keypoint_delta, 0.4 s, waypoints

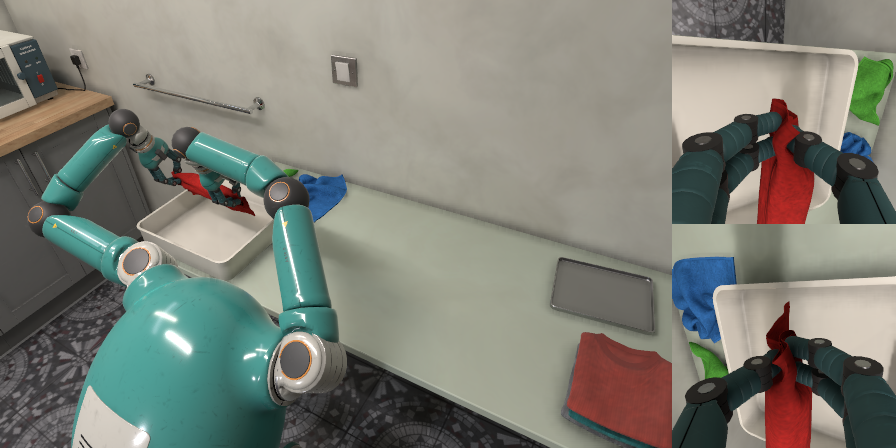R -318 711 1055, 23 90 36, -49 43 -76, 0, tips 0 -7 145, 12 8 146, -12 11 145. L -513 713 1180, 22 91 35, 48 -42 77, 0, tips 0 6 146, 12 -10 146, -12 -9 147. Base. Camera 899, -4 61 79, 100 6 0

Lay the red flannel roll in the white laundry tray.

R497608507512484519513488521t500515492i500489495m500491496 L496608507513483521514488523t500482491i500512494m500514494 B500500500
